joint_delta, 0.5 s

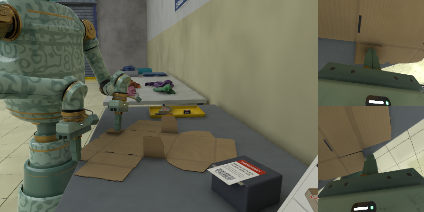R joints 49 55 -77 116 83 -96 90, 352 -253 27, 0 -3 -100, 2 -100 3, 0. L joints 17 18 -43 113 71 -119 96, 331 55 21, 2 -26 -97, 7 -96 26, 0. Torso joints 368. Base. Camera 825 -831 353, -31 92 -23, 95 32 0

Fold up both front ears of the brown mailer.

R488482496480478513493500 L497498500487487516484505 B500500500
